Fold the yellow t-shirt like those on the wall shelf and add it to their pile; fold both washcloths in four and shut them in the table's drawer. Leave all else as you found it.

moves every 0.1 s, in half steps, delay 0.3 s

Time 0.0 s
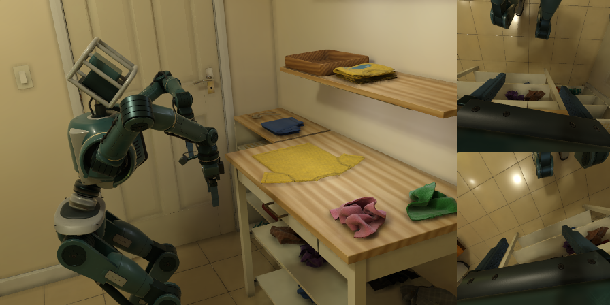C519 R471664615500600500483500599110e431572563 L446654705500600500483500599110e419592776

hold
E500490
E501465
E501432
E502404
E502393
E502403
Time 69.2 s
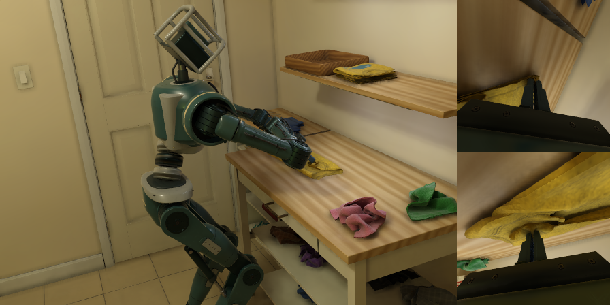C519 R570673706567574502496500600004e544638631 L558678770566571525567429524004e464627805

L504492501494500517500
L502492501492500521515
L504492501490500520500
L504496501490498520504
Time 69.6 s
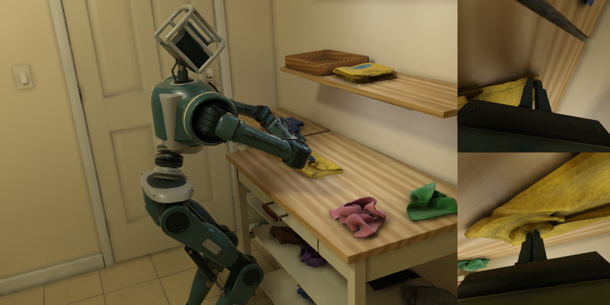C519 R570673707567574503496500600004e544638631 L558676771560576523572435526010e466625805

L504498501492498522500
L506500502492500522503
L506502500491500524500
L506502500493500525503
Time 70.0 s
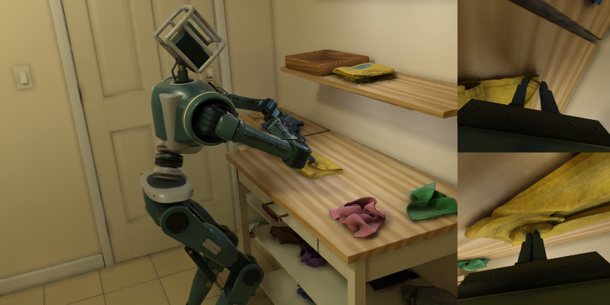C519 R570673707567574502496500600004e544638631 L559675771547586517581449531025e470622804

L509500499492500522500
L506502500491500524503
L504502500492500522500
L503502497492500522500
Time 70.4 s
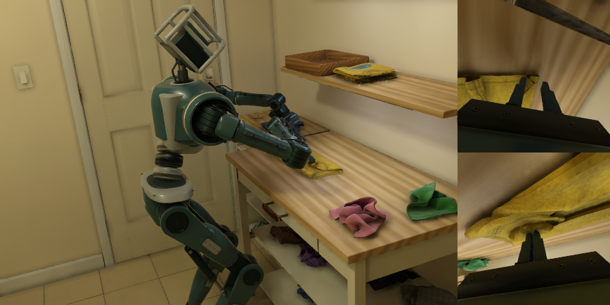C519 R570673707567574502496500600004e544638631 L560676771531595511589467533031e476620801

L501504498492500521500
L501508498493500519500
L501508498494500517500
L501506498495500513500e518492485
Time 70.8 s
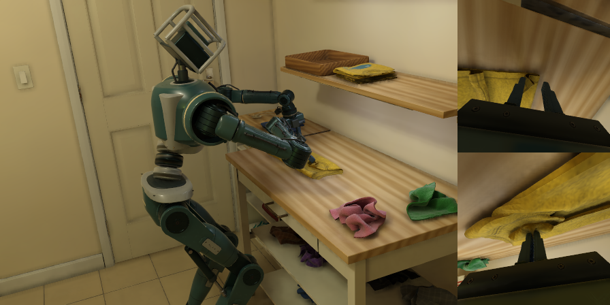C519 R570673707567574503496500600004e544638631 L561676770514599505593486535034e483619797

L498504499497500509500
L498504499498500506500
hold
hold
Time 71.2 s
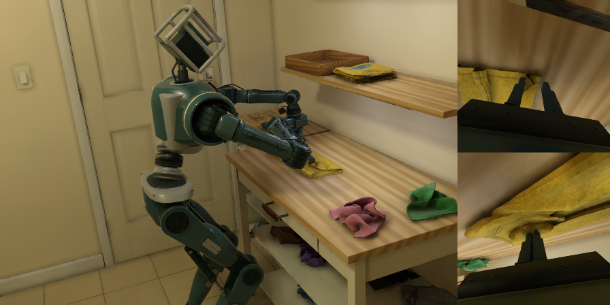C519 R570673707567574503496500600004e544638631 L561677770502600500594498535034e488618793

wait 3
L497500501
L494500500
L493500497
L491500497
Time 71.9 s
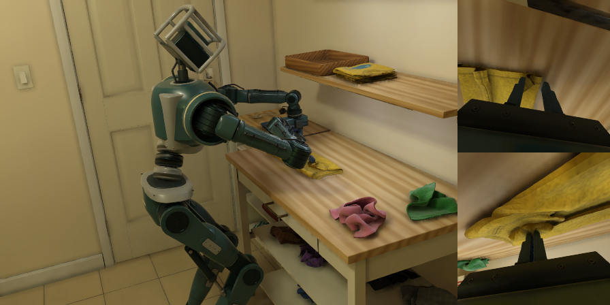C519 R570673707567574503496500600004e544638631 L561678770500600500594500535034e489618792

L487500495502500501497
L485500494
L484500496
L484500496
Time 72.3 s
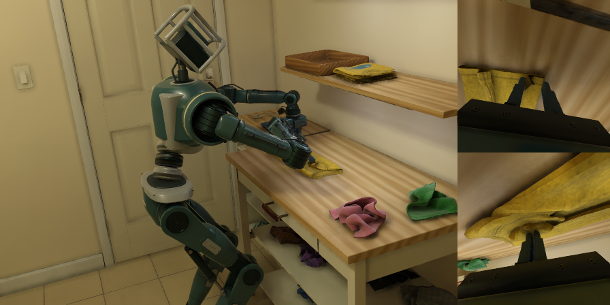C519 R570673707567574503496500600004e544638631 L559678769500600500594500535034e487618793

L483500494
L485500494
L485500494499500502496
L484500492
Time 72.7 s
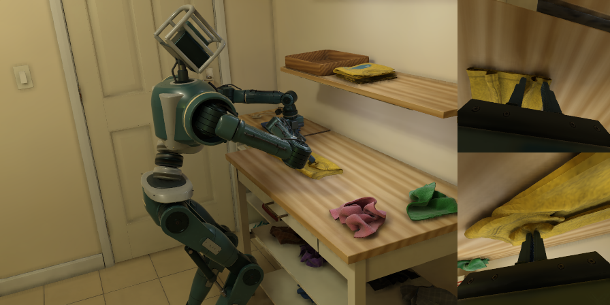C519 R570673707567574503496500600004e544638631 L556678768500600501594500535031e485619795

L483500494500500500495
L483500494
L481500493
L483500494
